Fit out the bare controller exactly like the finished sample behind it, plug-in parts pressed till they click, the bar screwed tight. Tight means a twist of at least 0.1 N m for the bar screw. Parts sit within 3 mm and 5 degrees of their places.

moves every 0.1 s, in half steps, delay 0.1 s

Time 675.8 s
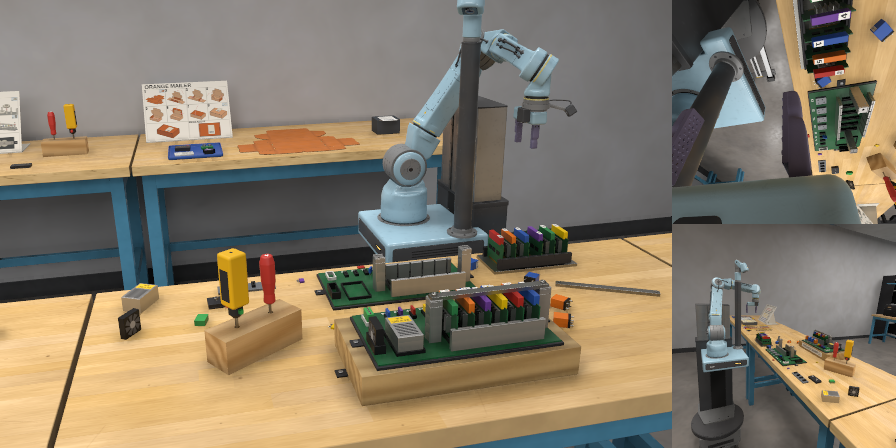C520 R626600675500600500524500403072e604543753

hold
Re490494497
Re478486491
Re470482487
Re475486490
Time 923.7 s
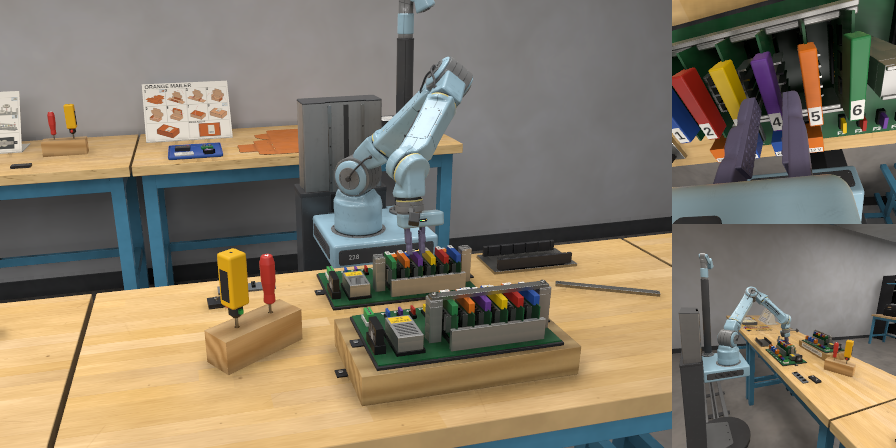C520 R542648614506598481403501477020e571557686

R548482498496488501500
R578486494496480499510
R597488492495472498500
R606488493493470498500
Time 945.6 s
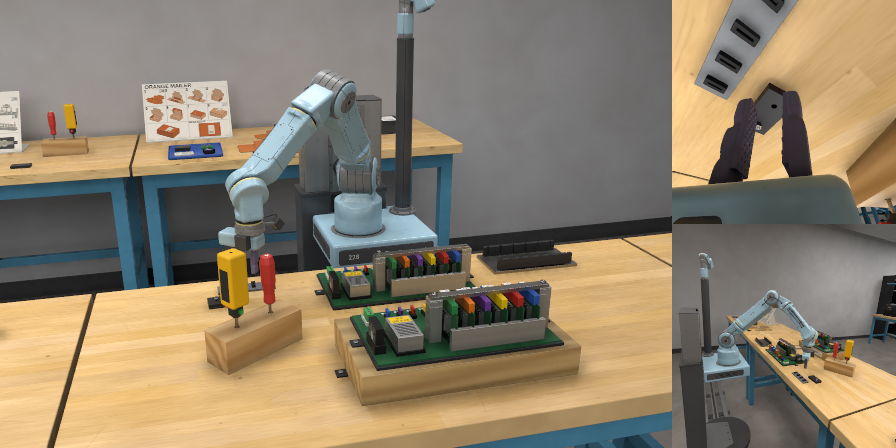C520 R445657606501600501592500461023e493561653

R439512460500460500500
R455510467500470500500
R471508476498480501500
R485504488499490503500
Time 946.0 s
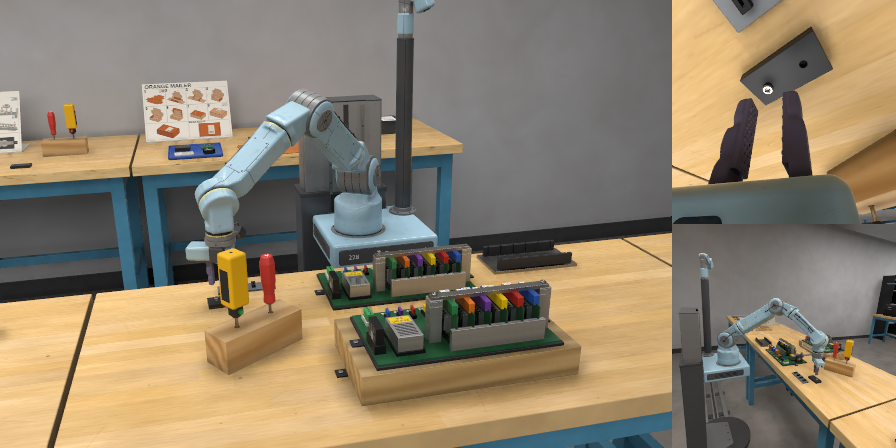C520 R431660597501600501600499492023e480571649

hold
R502500499500500500500
hold
hold
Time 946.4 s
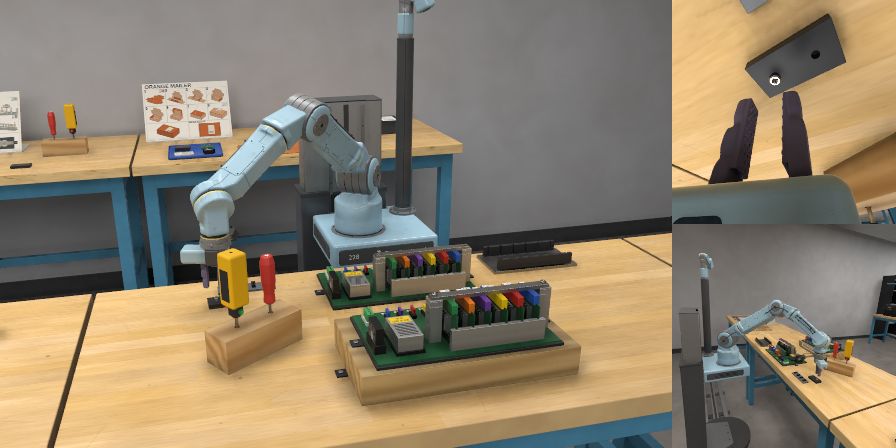C520 R429660595500600500600500496023e479573649

R500518500
R501534502
R503538501
R500530500
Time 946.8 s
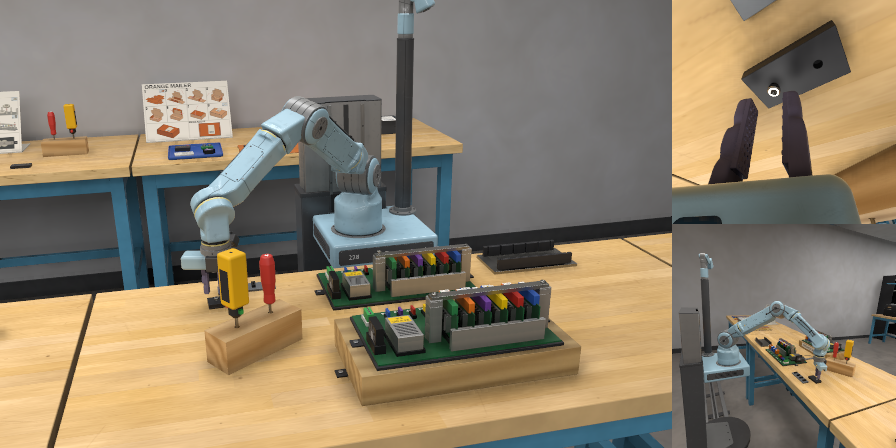C520 R429664595500600500600500496023e478574648

R498520501
R494510500
hold
hold
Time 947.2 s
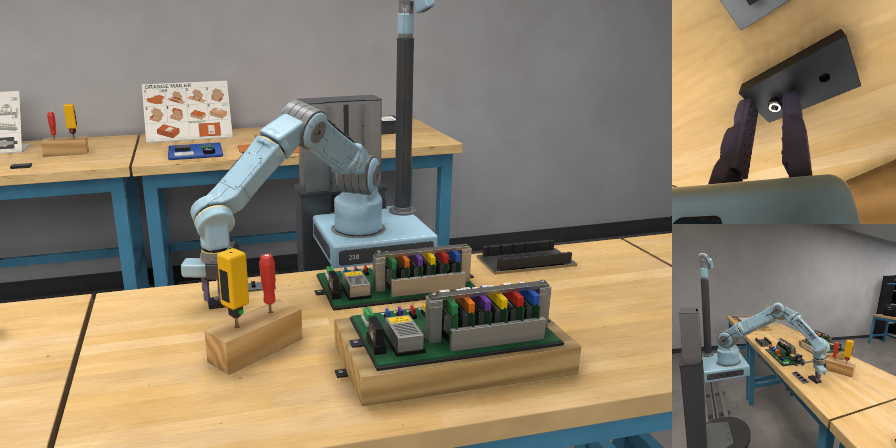C520 R429669595500600500600500496023e477577647

R500500500500500500477
hold
R500500500
hold
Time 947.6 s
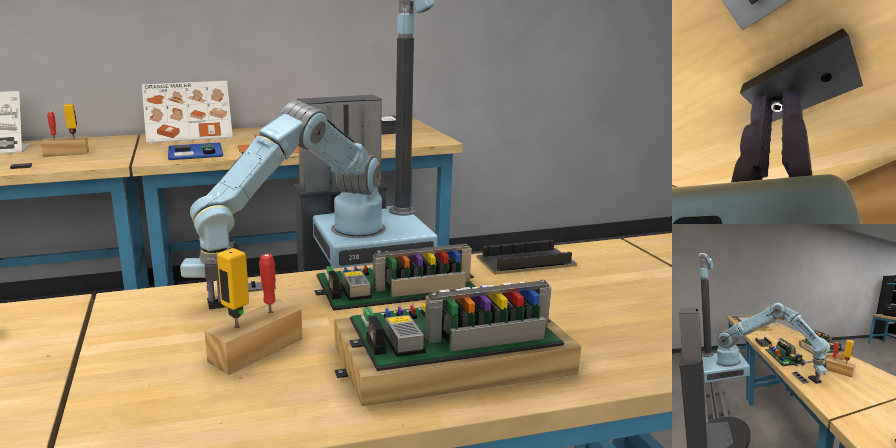C520 R429669595500600500600500496010e477577647

hold
hold
hold
hold
R500488500
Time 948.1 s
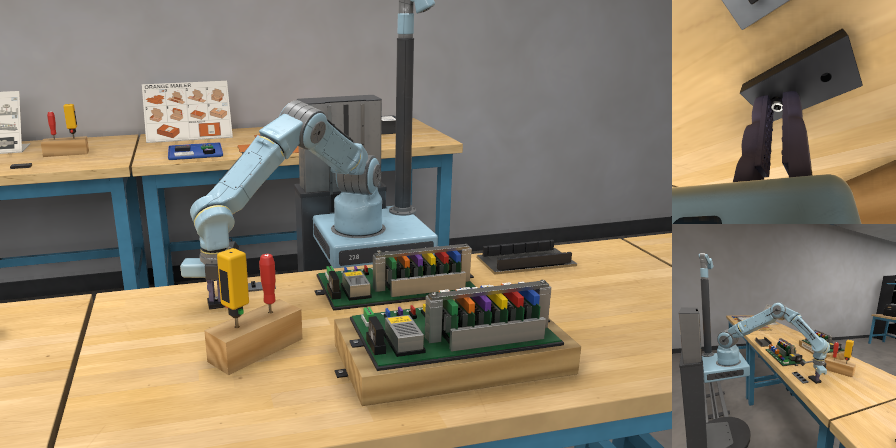C520 R429669595500600500600500496009e477577647

R503478501500498500500
R513472508500492500500
R529474515500482500500
R554474528500468500500
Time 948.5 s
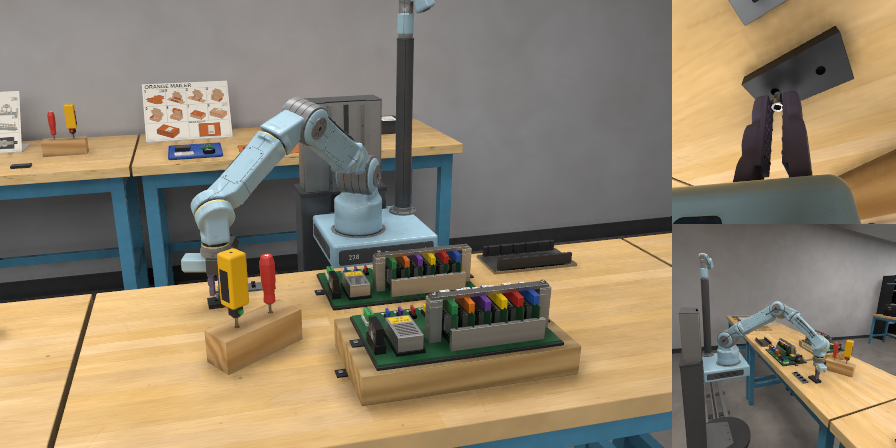C520 R430665596500600500600500499009e478574648

R577480539500454500500
R590482545500446500500
R595480547502442499500e545438544
R595480547502442499500e545444544
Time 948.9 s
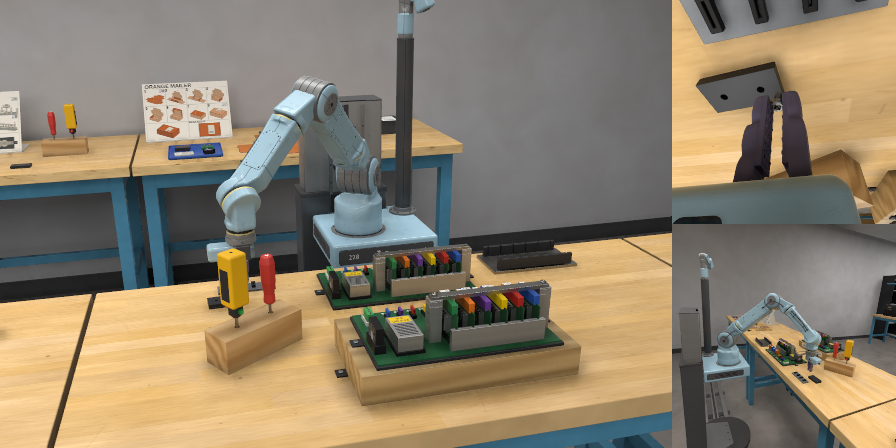C520 R445660604500600499595501530009e485561656

R598482544502442499500
R599482542501442497500
R600480539499440498500
R601480535500440500500
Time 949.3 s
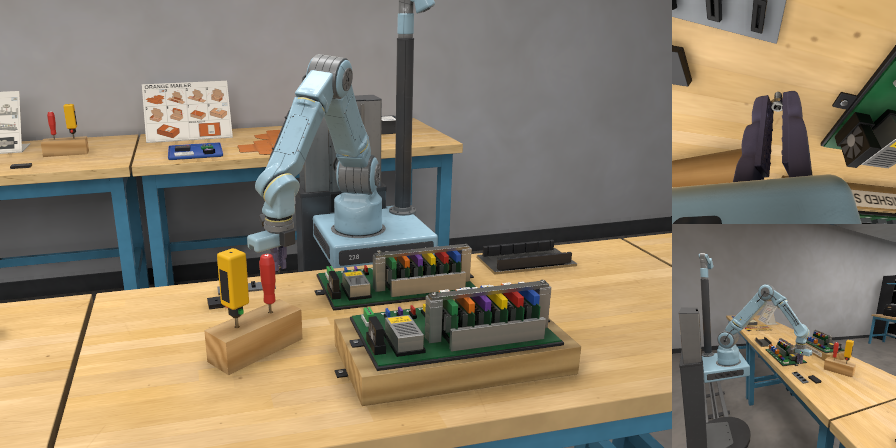C520 R464656613500600500576500564009e495549666

R604480531502440499500
R603482528502440499500
R604482525500440500500
R607482520500440500500
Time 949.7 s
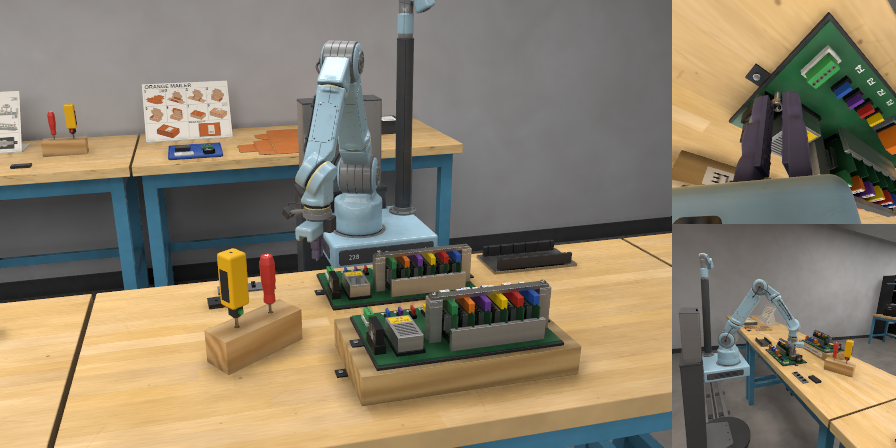C520 R489652621500600500534500594009e503542676

R607482516501440497500
R606480512501440497500
R607480509500440500500
R609482504500442500500
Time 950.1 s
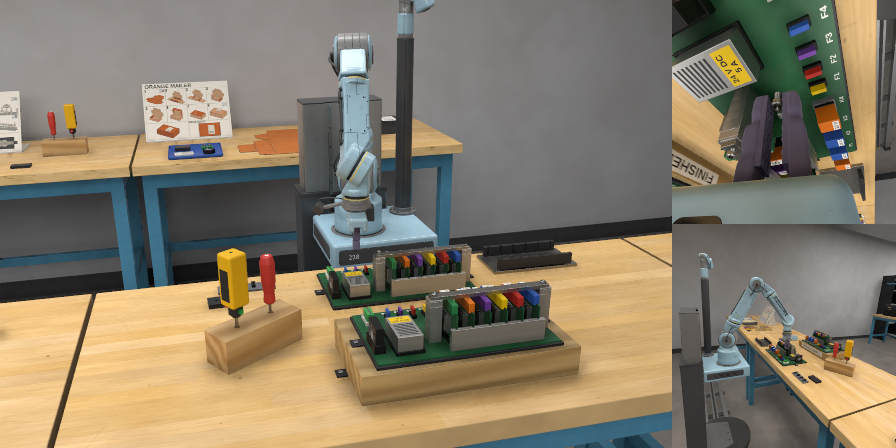C520 R512647625500600500489500599009e509538682

R608482500502444499500
R609480496502442499500
R609482496499440498500
R609484491499442498500
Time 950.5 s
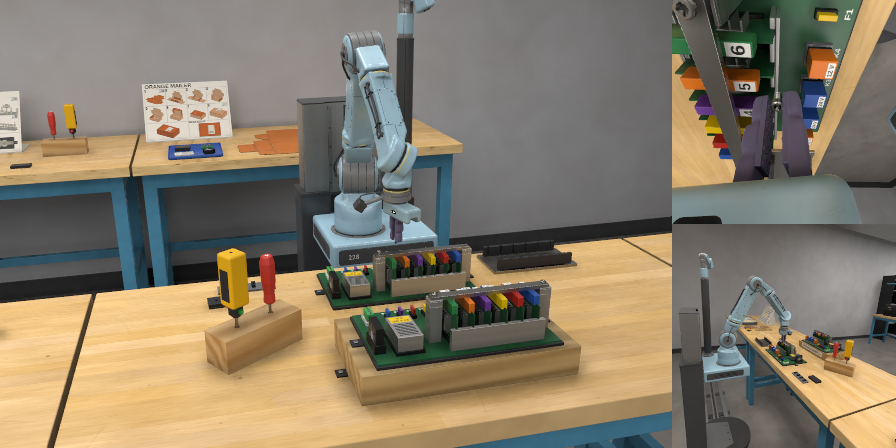C520 R536643626499600500447500585009e516538682

R607484490500444500500
R604482489500444500500
R600484488500446500500e536518477
R583492490500456500500e534518477
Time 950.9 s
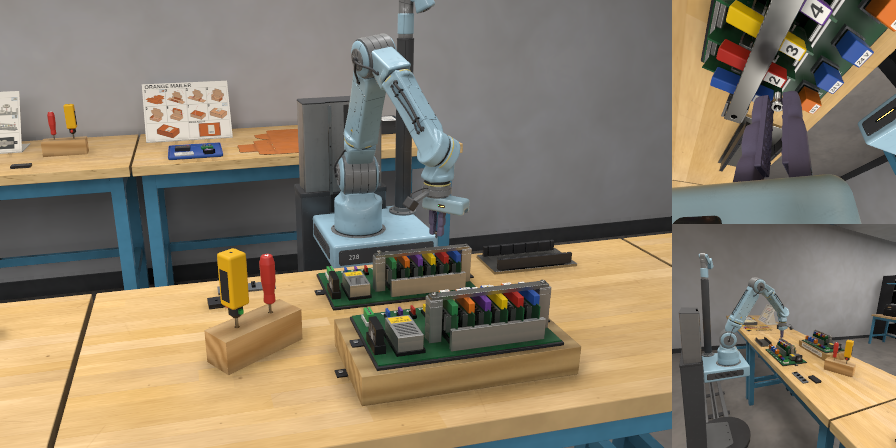C520 R560639624500600500416500554009e523540678

R565502492502466499500e526518478
R534514494501482497500
R514524497499494498500
R502518499
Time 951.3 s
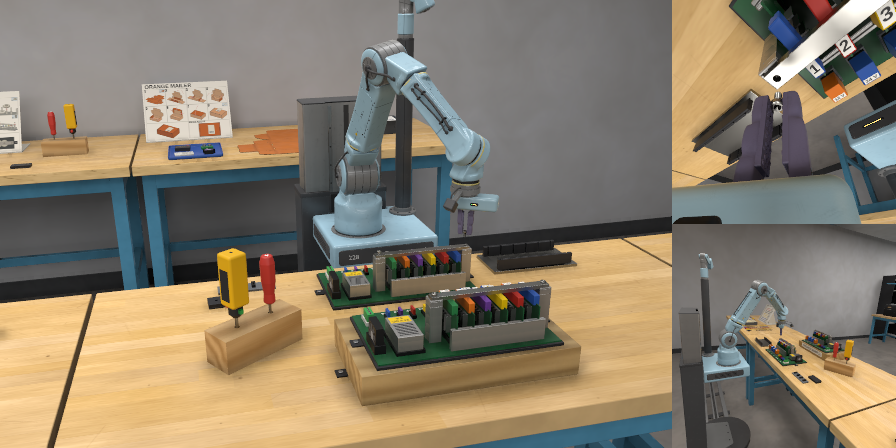C520 R574639622500600500405500530009e529544673

R500508500
hold
hold
R498502501500498500500
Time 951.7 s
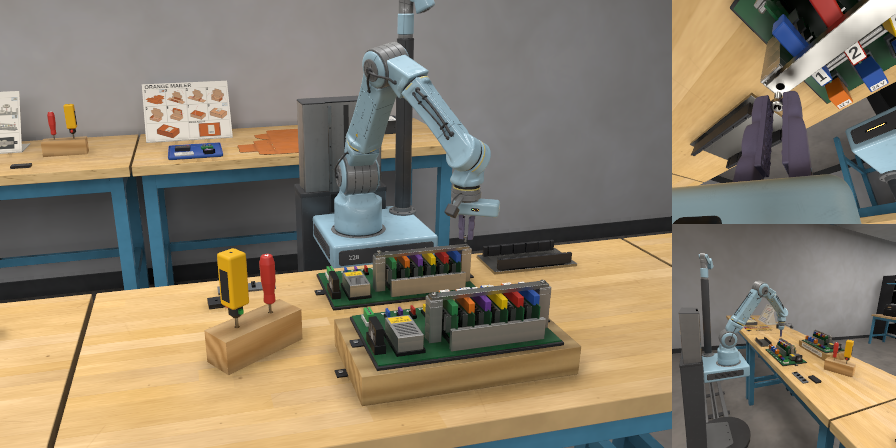C520 R574642622500600500405500530009e529545672

R496506499
R497508499
R499506498
R500506500
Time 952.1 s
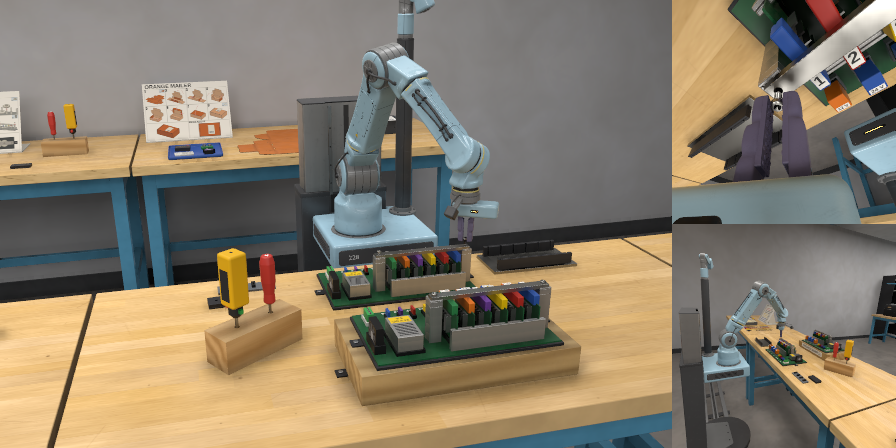C520 R574643622500600500404500529009e529545672

R500508500
R500510500
R500508500
hold
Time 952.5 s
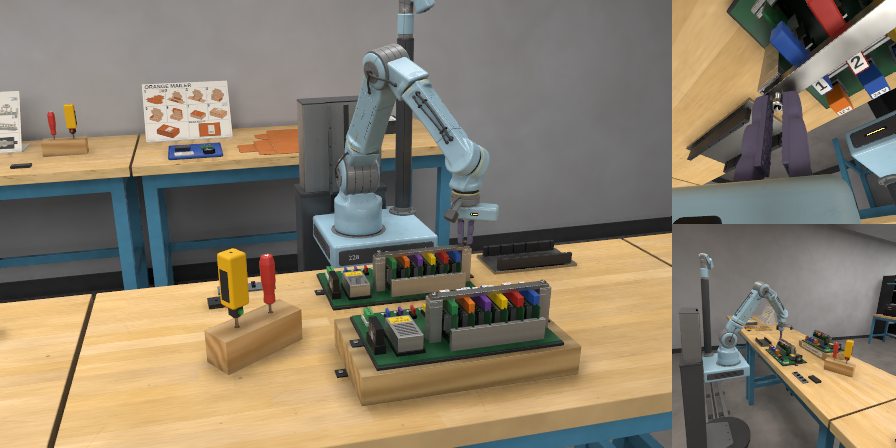C520 R574645622500600500404500529009e529546671

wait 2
R500502500
R500504500
R500506500
R500506500
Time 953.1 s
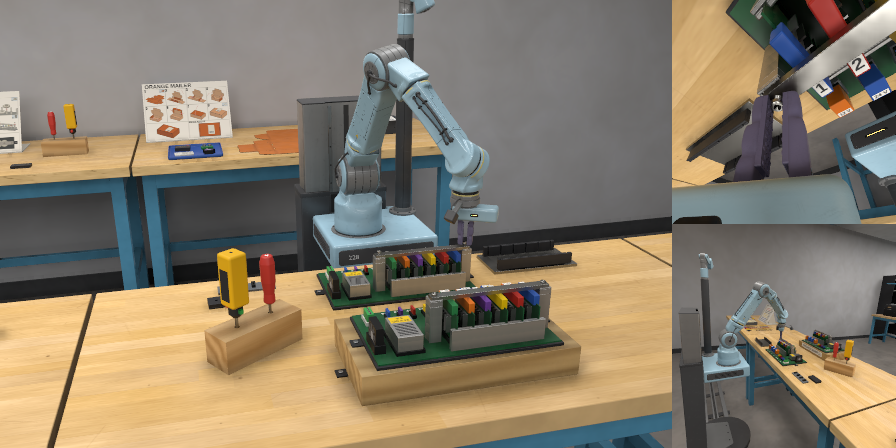C520 R574646622500600500404500529009e530546671

hold
hold
hold
R498500501500500500514
hold
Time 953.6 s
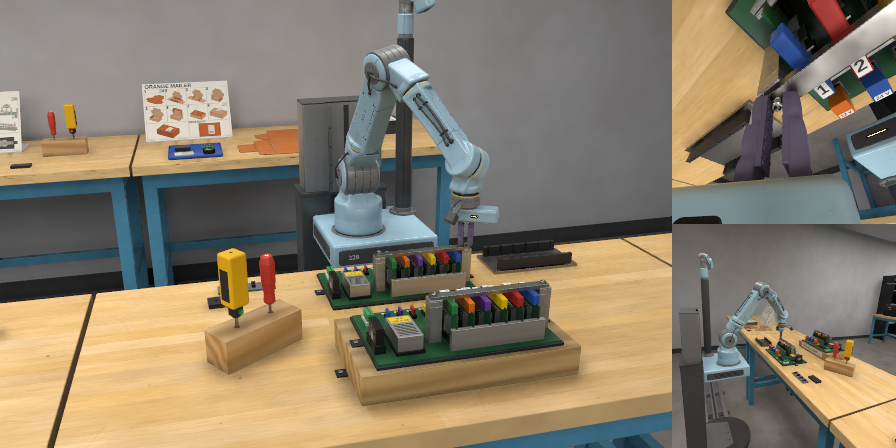C520 R574646622501600500404501529009e530546670

hold
hold
hold
R498496501
R496492501
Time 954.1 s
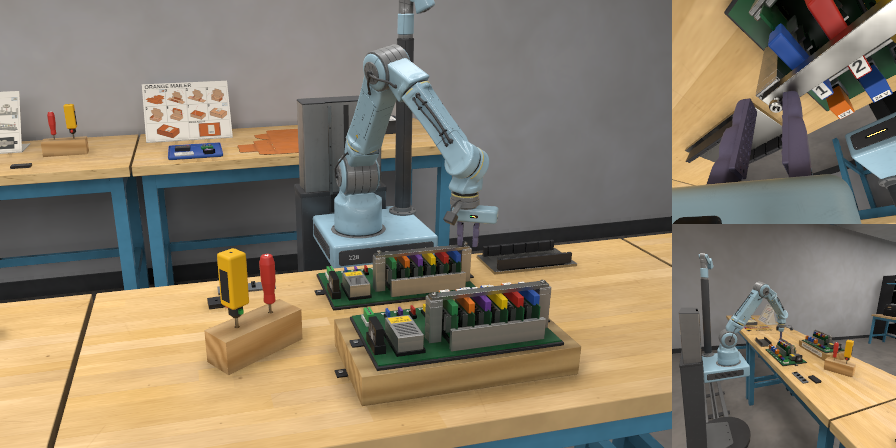C520 R574646622501600500404501529024e530546670

R496486501
R497482499500504500500
R486482490496518501500
R470486481493534505537
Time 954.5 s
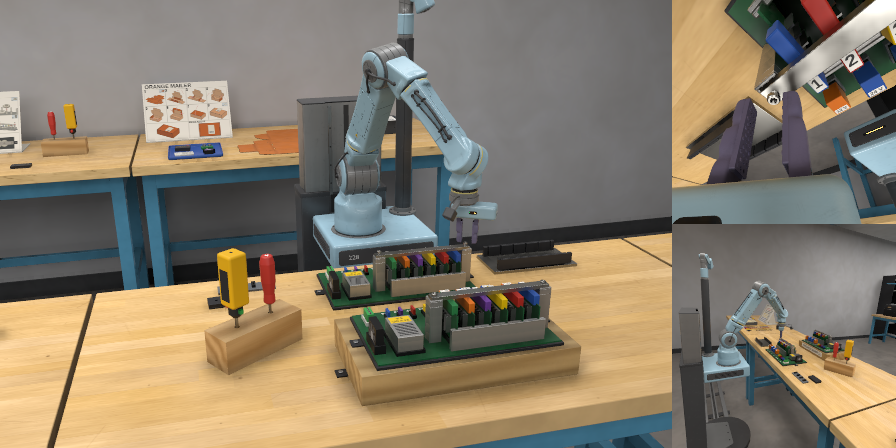C520 R573643622501600500405501530024e529545672

R459488474493548505500
R455488467493558505500
R450486467493562505500
R451486468495562504500
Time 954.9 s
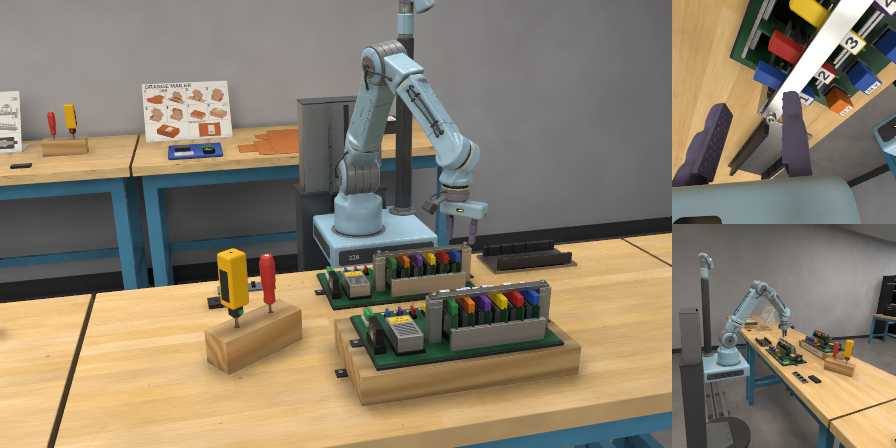C520 R565641617497600496420500561052e528544674

R451486468499562503500
R451488468500562500500
R451488468499560498500
R452486470499560498500
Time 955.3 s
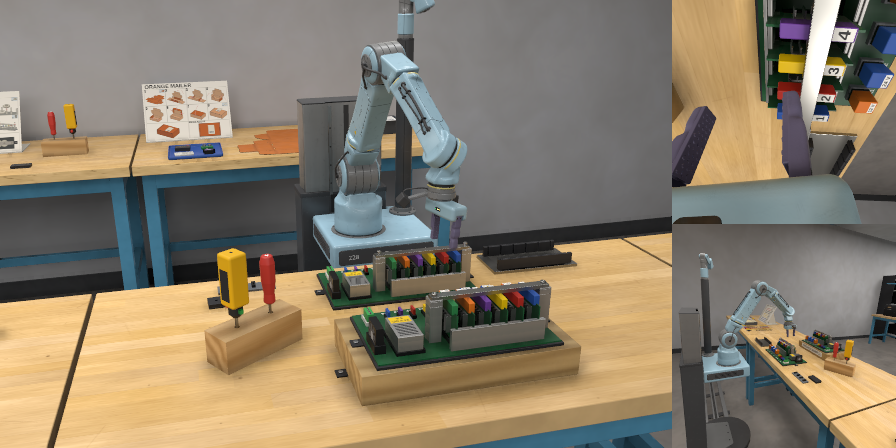C520 R554638610493600497457500590061e528544674

R452486470501562497500
R451486468502560499500
R449488469500562500500
R451488468498562501500
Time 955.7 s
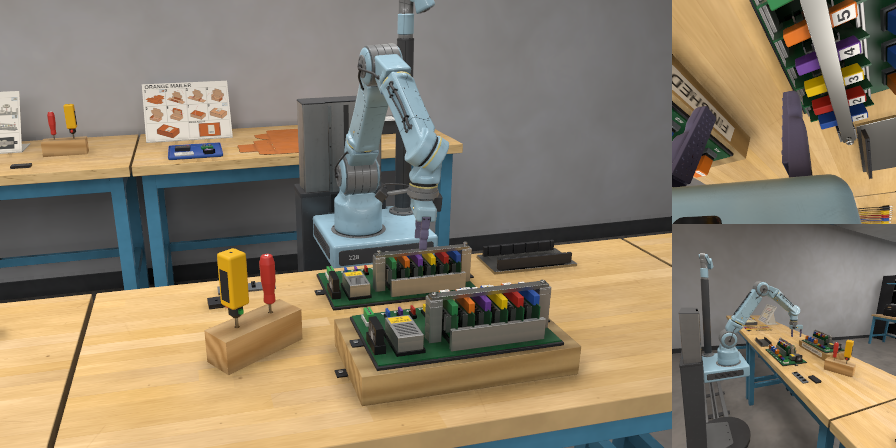C520 R543634603494600500502500600061e526545671

R452486470501560502500
R451486468501560504500
R451486468501562504500
R453486470501562502500
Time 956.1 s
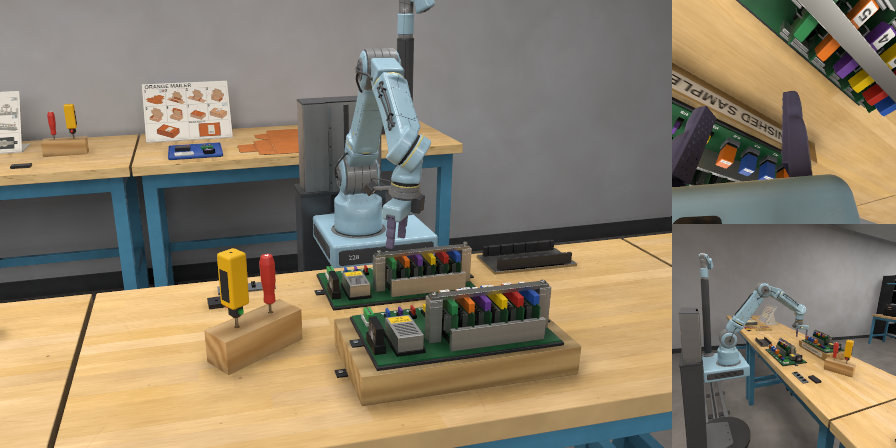C520 R532632596494600503548500588061e525547668

R453488470501560502500
R453488468501560502500
R451486468503562501500
R454488472503558501500
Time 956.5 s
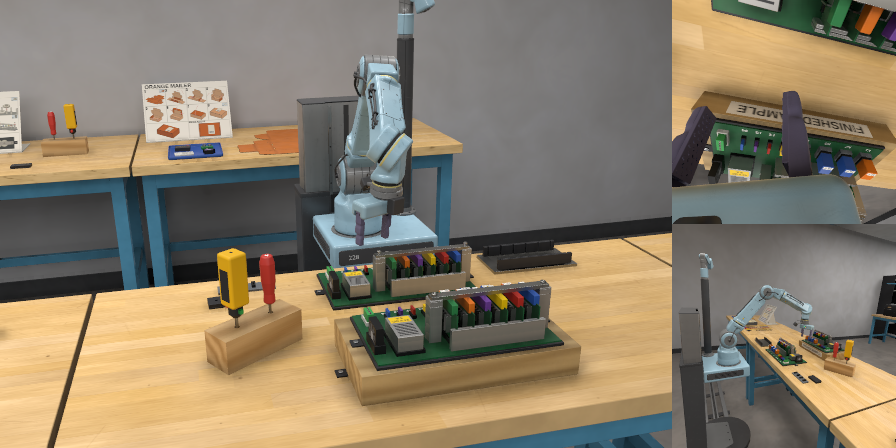C520 R522629589495600507582500557061e523551662

R473494484501534502500
R492498494500510500500
hold
hold
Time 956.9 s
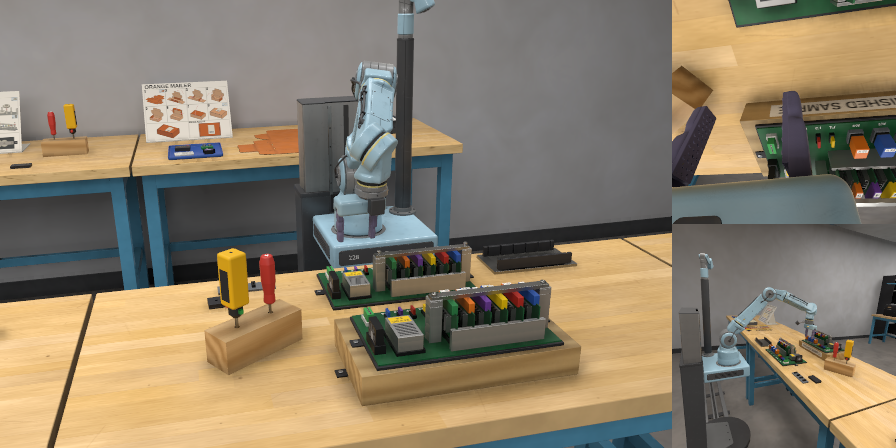C520 R516627585497599510595500532061e522554659

R481494488500526500500
R459488474503552501500
R451488468503562501500
R453488468502562499500
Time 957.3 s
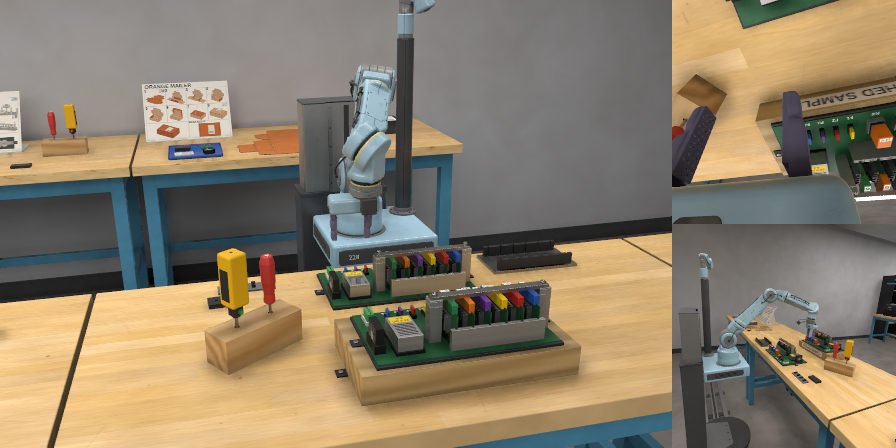C520 R511626582498599511599500513061e520557656

R455486469502560499500
R451486468502562499500
R453488468502562499500
R453488468502562499500
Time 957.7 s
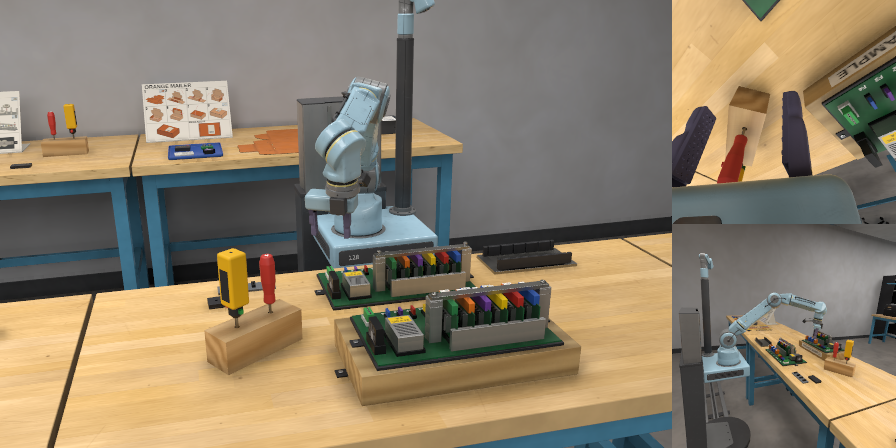C520 R502623576503599512596500472061e516564649

R455488469501560497500
R455486473503560497500
R457488479504560494500
R461490484505560490500
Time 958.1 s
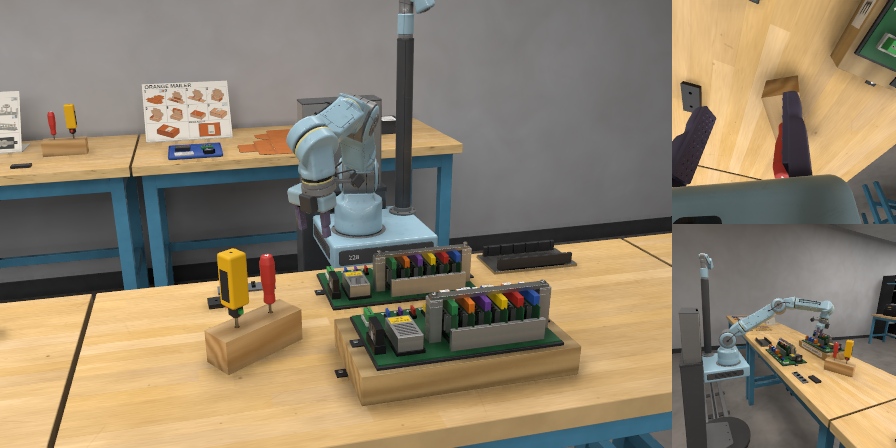C520 R491619569511599511568500427061e508574641

R465486491505558483500
R467486497505556479500
R474488498507552470500
R480488496506550464500
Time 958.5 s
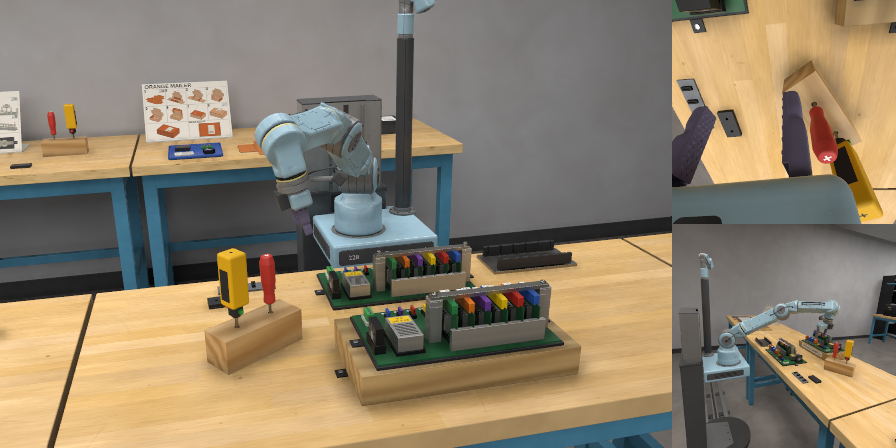C520 R483617566526596507530499405061e497580639

R480488490503548459500
R480486484498544458500
R476486474496542457500
R471488466491542455500
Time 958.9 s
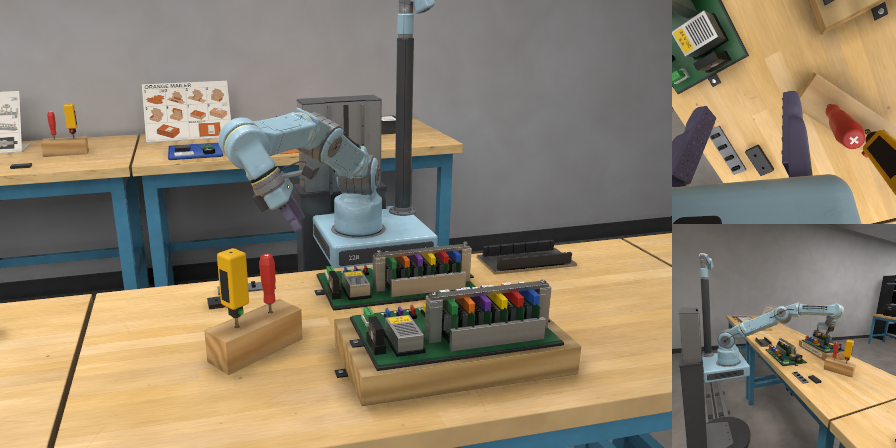C520 R478613564553585495493499400061e486583640

R468488458486542454500
R467482454482542455500
R463484449479540457500
R460484446477538457500e479512505
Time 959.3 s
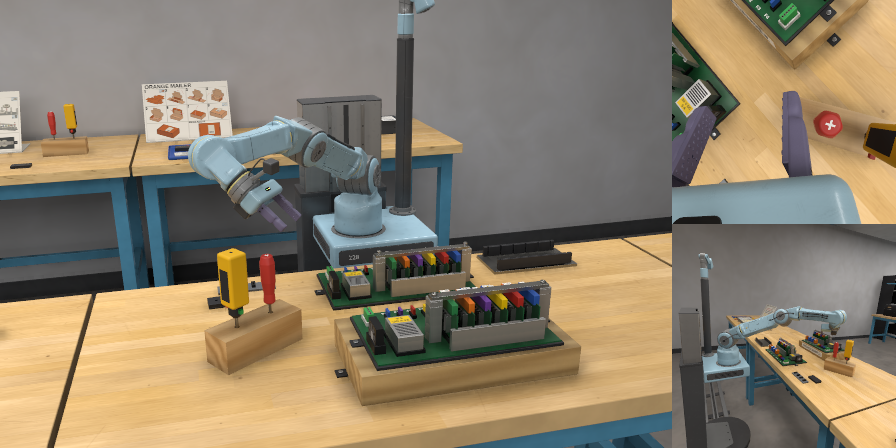C520 R473611557571565473465498406061e476587641

R458484447474536461500e484512501
R459486449475536464500e486508503
R464488457477530470500
R472492469481522477500
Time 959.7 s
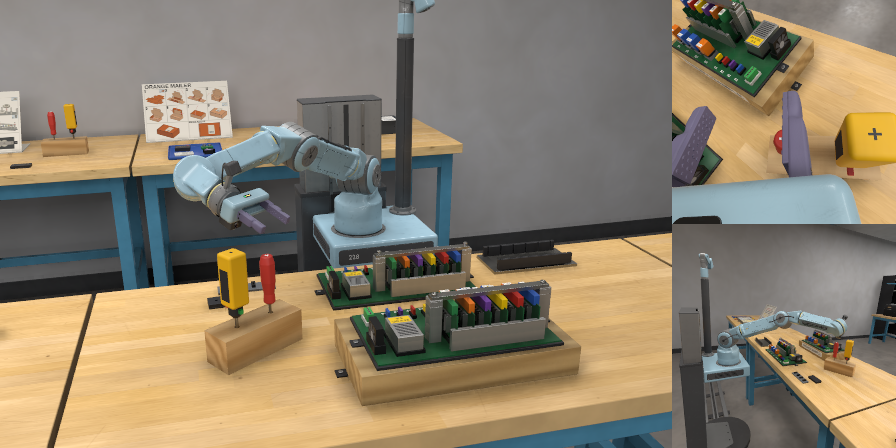C520 R464607546575534444440499420061e472589642

R485496482490514489500
R495498493497506497500
hold
hold
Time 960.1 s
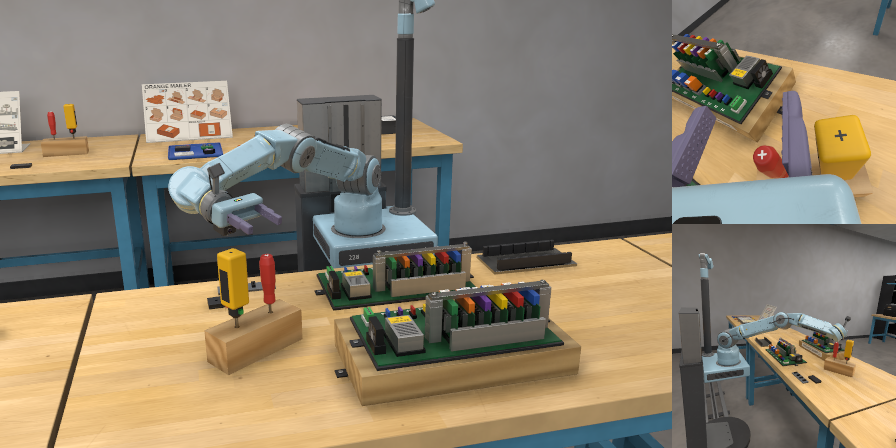C520 R459605541570517431430501429061e470590642

hold
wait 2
R502500499
hold
hold
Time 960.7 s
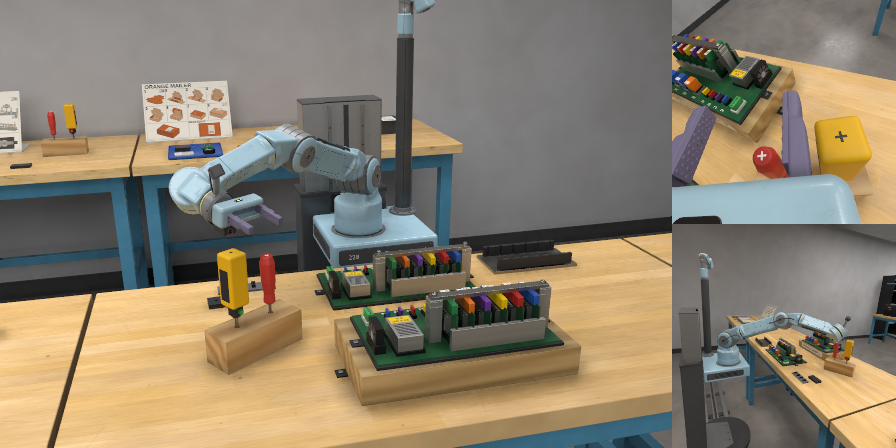C520 R459605540570517431429500429061e470590642

hold
B500496499
B499484498
B499469496
B500459495
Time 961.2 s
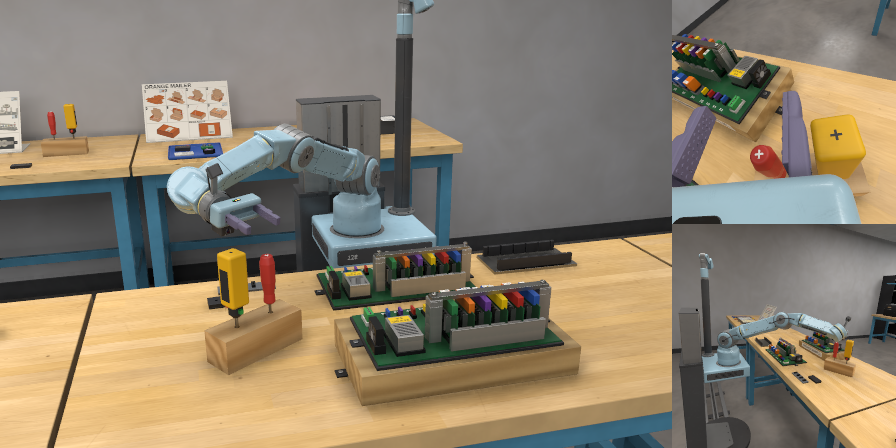C520 R457605540570518430429500429061e468590642

B500459495
B499468496
B499484498
hold
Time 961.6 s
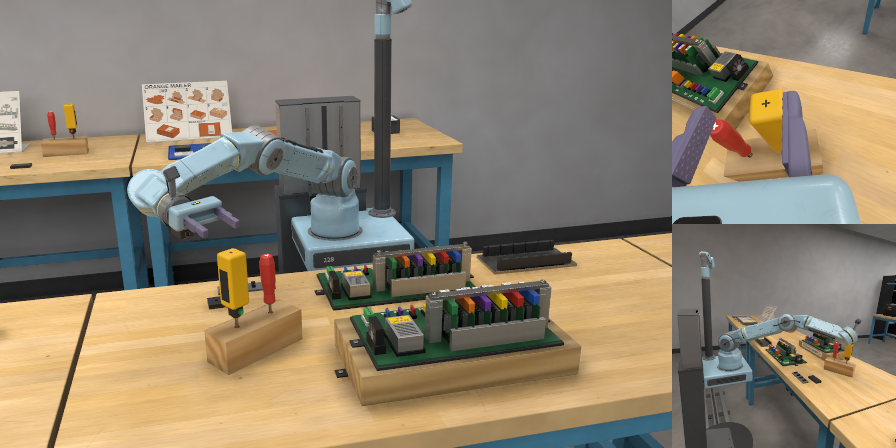C520 R437605537569517429428501430061e450590639

hold
hold
hold
hold
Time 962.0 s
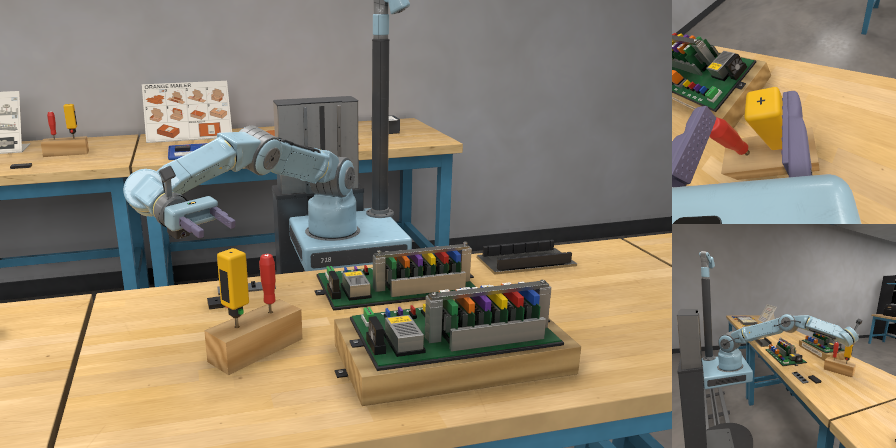C520 R437605537569517429428500430061e449590639

R504516499
R509534497500498500500
R514546497
R514548497500498500500
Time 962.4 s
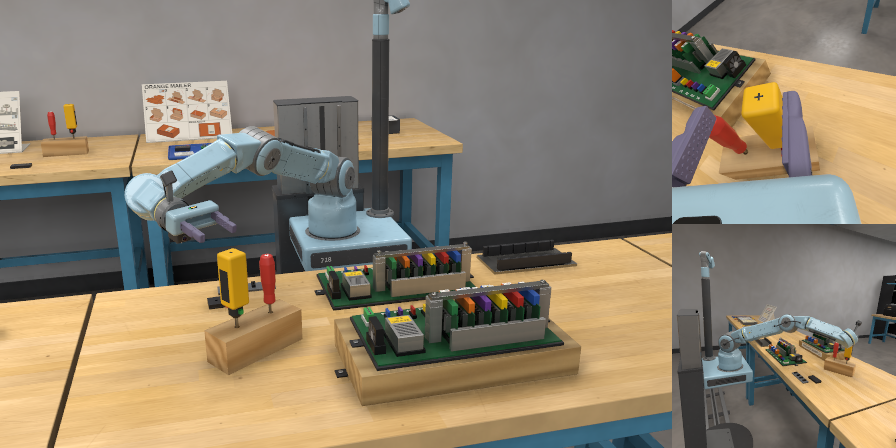C520 R437607537569518429428500430061e450591638

R512538498
R508528497
R504514499
hold
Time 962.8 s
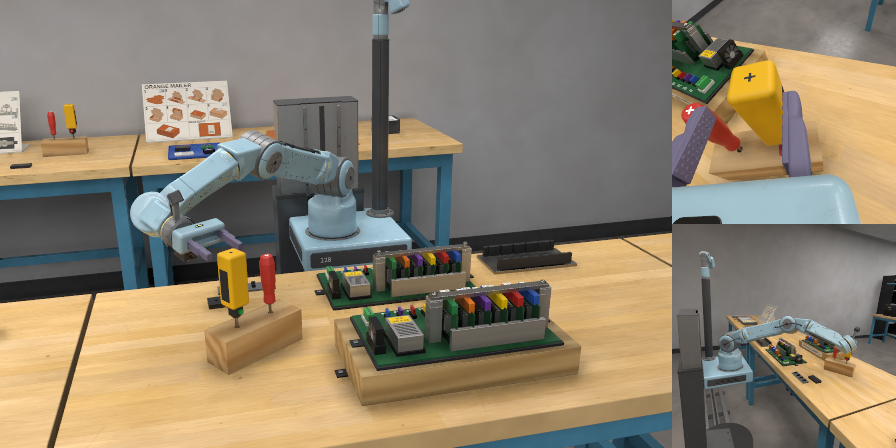C520 R440617536570517430429500429061e451593637

hold
hold
R511504490500498500500
R522508478497498499500
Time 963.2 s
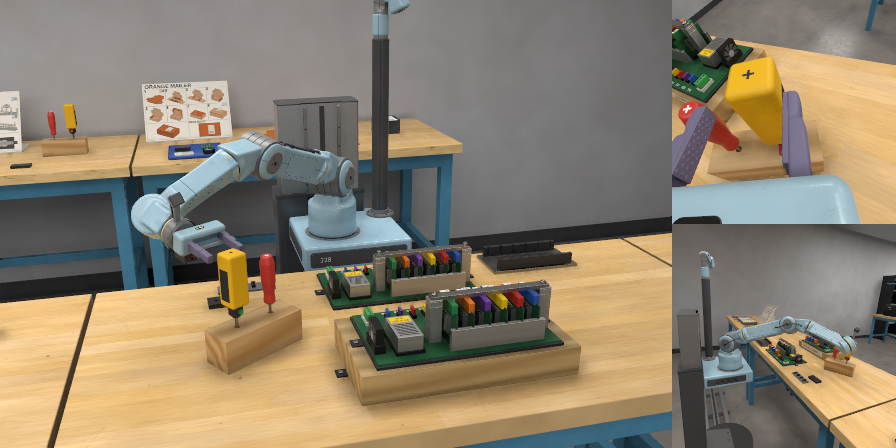C520 R440618536570518430429500429061e451593637

R530512470497498499500
R530510470499498498500
R527512474
R521510482
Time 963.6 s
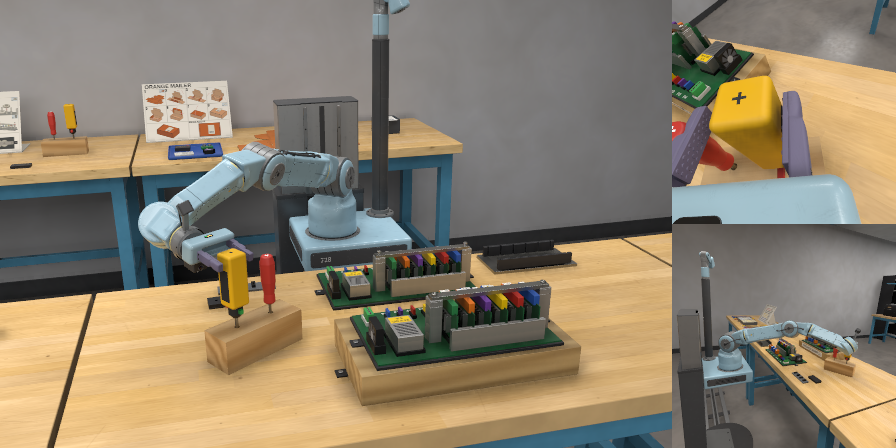C520 R446620530571516432431500428061e452599634

R513506495
R508502506
hold
R503500501
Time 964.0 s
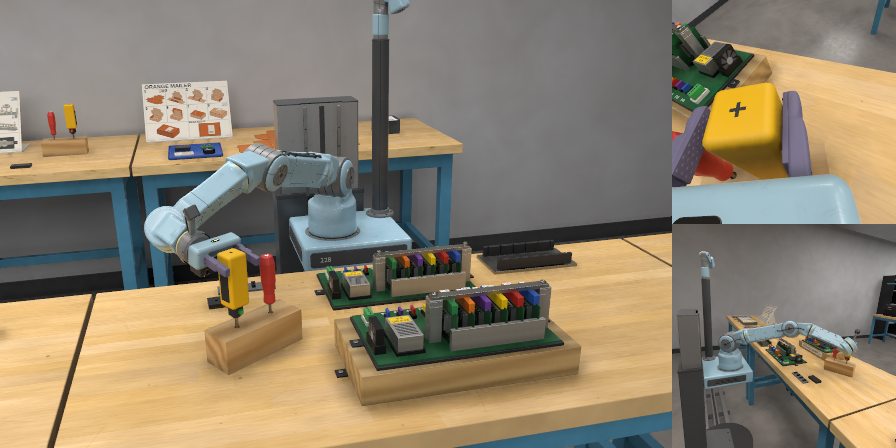C520 R449621529571516431430500428061e454599633

hold
R500502500500498500460
R500500500500498500460
R498500501500500500460
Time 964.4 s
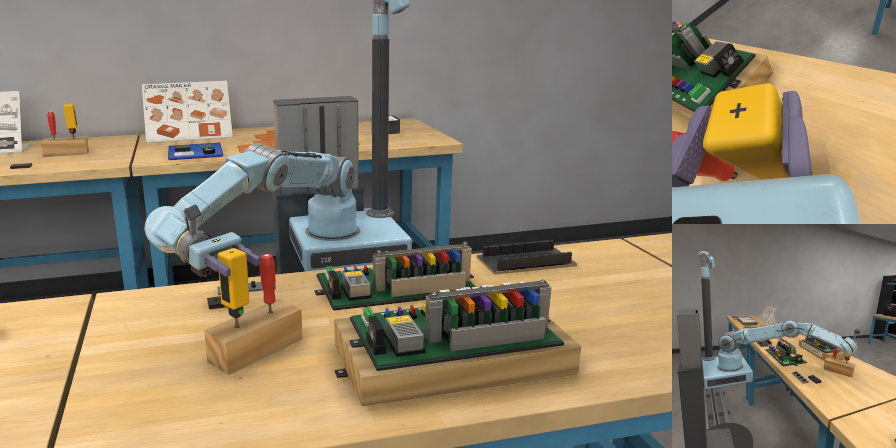C520 R449621529572516432431500428054e454599633

R500500500500500500460
R500500500500500500490
R500500500500500500490
R500500500500500500490
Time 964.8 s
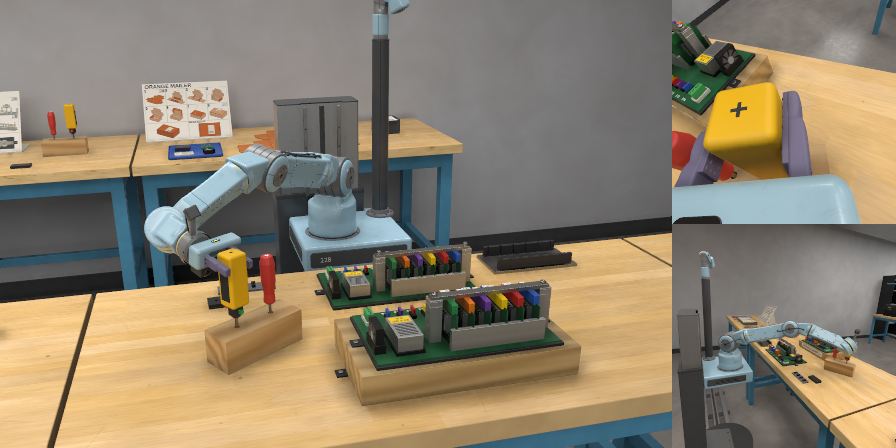C520 R449621529572516432431500428042e454600633

hold
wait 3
R500492500
R500482500
R501464502
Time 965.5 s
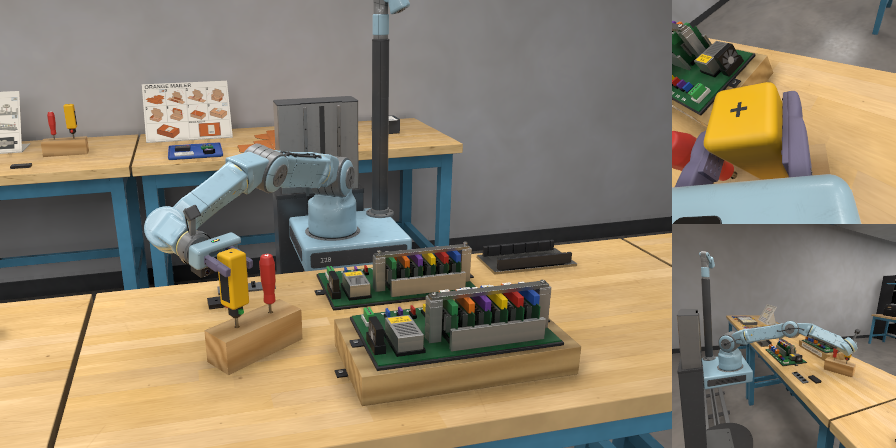C520 R449621529572516432431500428041e454600633

R501452502
R500444500
R501438502
R503436508
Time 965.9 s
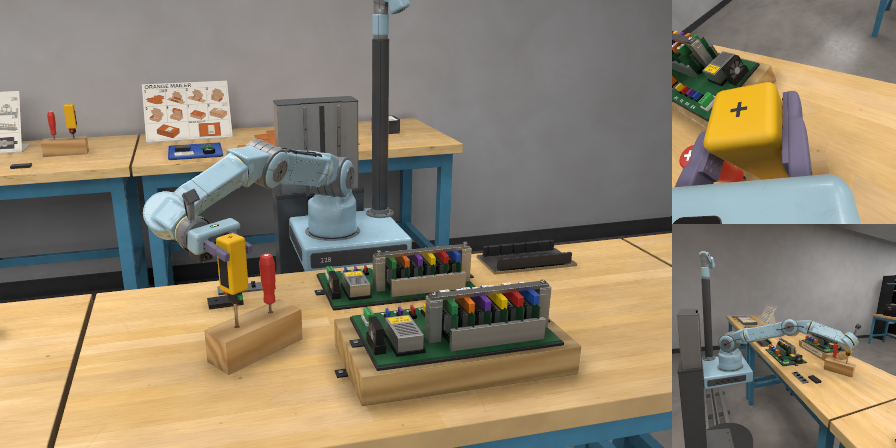C520 R449614529572516432431500428041e454597634

R506434517500498500500
R511428538500492500500
R519420561500488500500
R524416574499486498500e528410539
